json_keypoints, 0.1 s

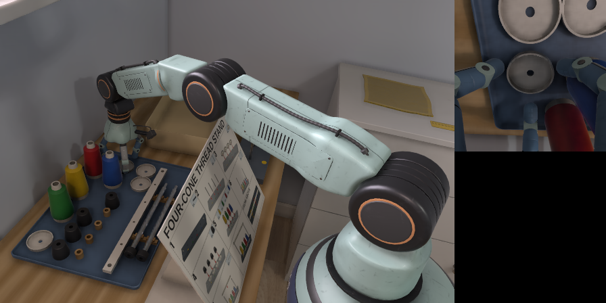R 620 -294 34, 0 0 -100, 45 89 0, 64, tips 0 -40 146, 35 20 146, -34 20 146. Base. Camera 185 462 751, 13 -78 -61, -96 -24 10
{"arm": {"points": [619.7, -294.2, 154.1, 600.9, -331.3, 34.0, 638.3, -256.6, 34.1], "thumb": [0.0, -39.6, 146.2], "index": [34.6, 20.1, 146.3], "middle": [-34.2, 20.2, 146.3]}, "base": [0.0, 0.0, 0.000]}

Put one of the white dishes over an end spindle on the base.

{"arm": {"points": [619.5, -294.0, 141.1, 600.9, -331.1, 21.0, 638.2, -256.5, 21.1], "thumb": [0.0, -38.9, 146.0], "index": [34.9, 20.3, 146.3], "middle": [-33.9, 19.6, 146.2]}, "base": [0.0, 0.1, 0.000]}
